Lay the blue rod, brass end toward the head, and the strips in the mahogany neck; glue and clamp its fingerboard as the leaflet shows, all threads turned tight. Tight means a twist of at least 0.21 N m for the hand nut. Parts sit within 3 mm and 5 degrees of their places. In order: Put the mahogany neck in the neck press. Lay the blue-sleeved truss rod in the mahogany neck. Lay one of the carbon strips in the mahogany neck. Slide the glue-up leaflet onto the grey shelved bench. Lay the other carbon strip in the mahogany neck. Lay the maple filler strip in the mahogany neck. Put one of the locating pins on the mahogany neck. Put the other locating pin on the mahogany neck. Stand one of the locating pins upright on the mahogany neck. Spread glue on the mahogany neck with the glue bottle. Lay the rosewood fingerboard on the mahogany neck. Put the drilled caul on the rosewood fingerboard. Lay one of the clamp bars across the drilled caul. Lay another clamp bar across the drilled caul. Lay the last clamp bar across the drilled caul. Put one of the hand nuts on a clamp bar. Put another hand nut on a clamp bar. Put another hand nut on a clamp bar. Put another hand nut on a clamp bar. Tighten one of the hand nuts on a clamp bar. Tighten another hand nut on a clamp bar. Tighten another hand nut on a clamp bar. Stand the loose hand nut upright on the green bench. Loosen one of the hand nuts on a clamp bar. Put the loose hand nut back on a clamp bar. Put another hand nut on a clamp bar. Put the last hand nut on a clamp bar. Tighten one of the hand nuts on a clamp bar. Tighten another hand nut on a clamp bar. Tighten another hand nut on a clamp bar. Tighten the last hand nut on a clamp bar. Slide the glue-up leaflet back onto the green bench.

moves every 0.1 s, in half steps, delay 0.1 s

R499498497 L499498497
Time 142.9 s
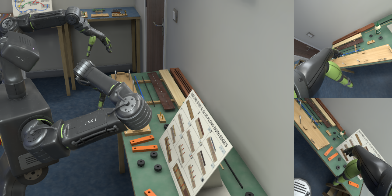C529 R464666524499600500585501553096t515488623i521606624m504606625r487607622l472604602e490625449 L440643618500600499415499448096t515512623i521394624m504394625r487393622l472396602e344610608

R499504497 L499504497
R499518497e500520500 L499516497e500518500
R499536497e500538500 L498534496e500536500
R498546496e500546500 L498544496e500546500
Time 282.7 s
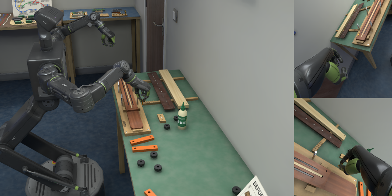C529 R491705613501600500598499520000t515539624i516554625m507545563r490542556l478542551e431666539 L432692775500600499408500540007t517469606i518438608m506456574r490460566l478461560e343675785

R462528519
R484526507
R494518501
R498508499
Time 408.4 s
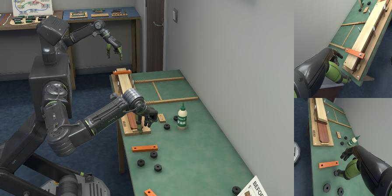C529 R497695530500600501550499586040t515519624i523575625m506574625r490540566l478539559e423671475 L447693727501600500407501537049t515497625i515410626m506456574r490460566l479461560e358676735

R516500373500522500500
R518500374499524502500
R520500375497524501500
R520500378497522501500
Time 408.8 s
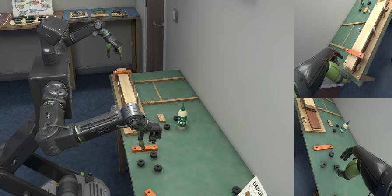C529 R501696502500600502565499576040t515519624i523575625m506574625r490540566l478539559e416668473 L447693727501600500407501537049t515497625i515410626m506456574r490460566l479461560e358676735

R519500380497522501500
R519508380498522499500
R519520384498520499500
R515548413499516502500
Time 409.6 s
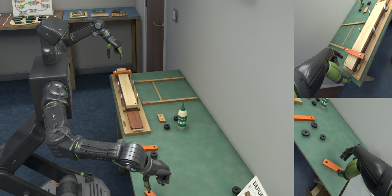C529 R508711462499600502581499558040t515519624i523575625m506574625r490540566l478539559e423672475 L447693727501600500407501537049t515497625i515410626m506456574r490460566l479461560e358676735

R499534502
R499514502
hold
hold
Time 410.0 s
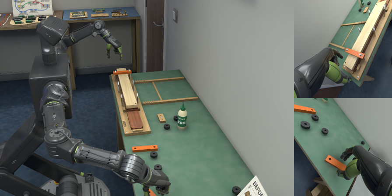C529 R508720461500600502582499558040t515519624i523575625m506574625r490540566l478539559e422673475 L447693727501600500407501537049t515497625i515410626m506456574r490460566l479461560e359676735

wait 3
R502496504
R504496505
hold
hold
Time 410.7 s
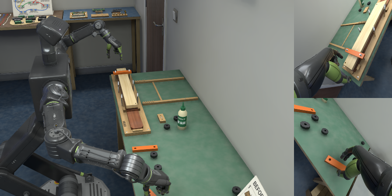C529 R508720462500600502582499558040t515519624i523575625m506574625r490540566l478539559e422673475 L447693727501600500407501537049t515497625i515410626m506456574r490460566l479461560e359676735

hold
R499506502t500502500
R499514502t500507499i500498500m500498500r500500499l501500499
R500524500t500503500i500499500m500499500r500500501l501500500
R502530501t500506499i500497500m500497500r500500499l501500499
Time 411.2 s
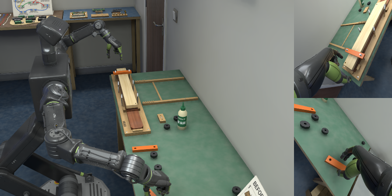C529 R508722462500600502582499558037t515522624i523574625m506574625r490540565l478539559e422673475 L447693727501600500407501537049t515497625i515410626m506456574r490460566l479461560e359676735

R502524501498500499500t500497500i500499500m500500501r500500501l500500501
R501516503t500504500i500495500m500495500
Rt500509500i500489500m500488500
Rt500510500i500489500
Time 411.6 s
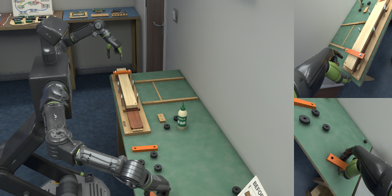C529 R508727462500600501582499557033t515524624i523571625m506572626r490540566l479539560e422674475 L447693727501600500407501537049t515497625i515410626m506456574r490460566l479461560e359676735

R500500500t500503499i500500499m500499499
Rt502514495i499497498m500496496r500500498l500500498
Rt503525491i498492497m500491495r500500497l501500497
R500496500t503526490i498488496m500488495r500500497
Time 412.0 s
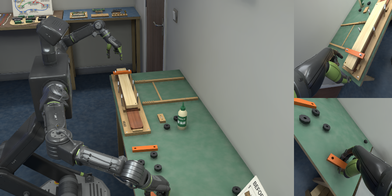C529 R508728462500600501582499557023t515529624i524566625m506566625r490540566l479539559e422674475 L447693727501600500407501537049t515497625i515410626m506456574r490460566l479461560e359676735

R500486500t502525491i498486496m499486495r500500497l501501497
R502468501i499485496r500500497
R501440503r500500497l500500498
R500416504t502526490r500500497l500500498
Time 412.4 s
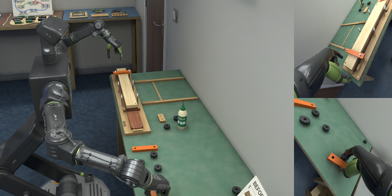C529 R508725462500600501582499558020t515530624i523566625m506565625r490540562l479540556e422673475 L447693727501600500407501537049t515497625i515410626m506456574r490460566l479461560e359676735

R498400511500498500500
R496396526500496500500i498487496r500501497l500501498
R490412557500492500500
R482432588500488500500
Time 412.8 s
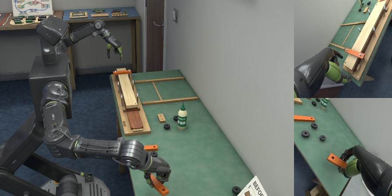C529 R508705464500600501581499559020t515530624i524565625m506565625r490540559l479540553e423671475 L447693727501600500407501537049t515497625i515410626m506456574r490460566l479461560e359676735

R479460612500484500500r500501499l500501498
R478484625502484501500
R476498632502482501500
R476500632502482501500r499501499
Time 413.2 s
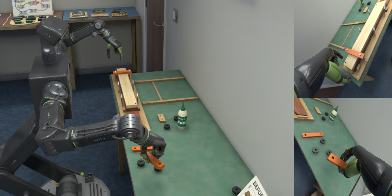C529 R503696486500600500574500567020t515530624i523565625m506565625r490541557l478542551e416668473 L447693727501600500407501537049t515497625i515410626m506456574r490460566l479461560e359676735

R476500632502482501500
R477500630503482499500
R479500631503480499500
R478500633502480501500
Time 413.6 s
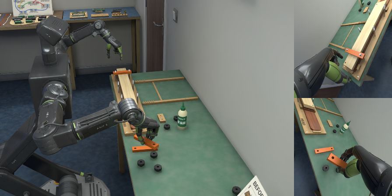C529 R497696514500600500565500576020t515530624i523565625m506565625r490542556l478542551e415667473 L447693727501600500407501537049t515497625i515410626m506456574r490460566l479461560e359676735

R478498633502480501500
R476498632502482501500e567526521
R477496630503482499500e573524527
R477498630501480498500e583524538
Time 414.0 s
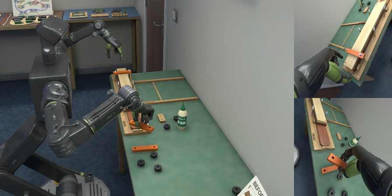C529 R492696543499600500553500585020t515530624i523565625m506565625r490542556l478542551e427673476 L447693727501600500407501537049t515497625i515410626m506456574r490460566l479461560e358676735

R476498632500480500500
R476496632500480500500
R475498629502478501500
R477498627502478501500
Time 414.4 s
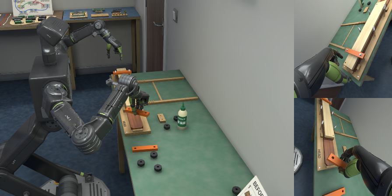C529 R487696571500600499540501592020t515530624i523565625m506565625r490542556l478542551e447678488 L447693727501600500407501537049t515497625i515410626m506456574r490460566l479461560e359677735

R477498627501480498500
R475498629501480498500
R474498628503478499500
R474498628502478501500e558492615
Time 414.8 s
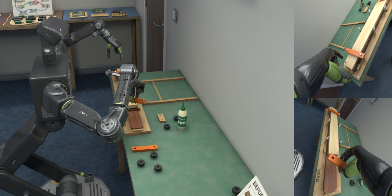C529 R481696599500600499525501597020t515530624i523565625m506565625r490542556l478542551e465680508 L447693727501600500407501537049t515497625i515410626m506456574r490460566l479461560e359677735

R475498626500478500500
R476498624501478498500
R475498626503478499500
R475496626503478499500
